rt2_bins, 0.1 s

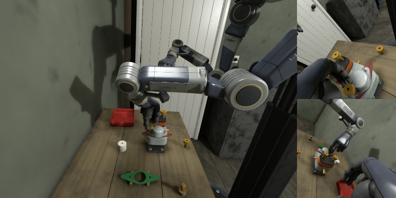R 395 -258 223, 16 26 -95, 48 82 31, 29, tips 15 25 124, 24 69 125, 6 68 125, -10 41 66, -21 39 60. L 490 35 114, 0 0 -100, 57 82 0, 20, tips 15 -28 125, 24 -64 126, 7 -64 126, -10 -40 66, -22 -39 60. Base. Camera 534 518 430, -6 -92 -39, -100 4 6

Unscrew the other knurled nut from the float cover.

0 128 128 128 128 128 128 178 128 128 128 128 128 128 128 128 128 128 128 128 128 128 128 128 129 128 128 128 152 247 128 122 126 127 132 127 128 131 127 128 129 127 128 128 128 128 128 128
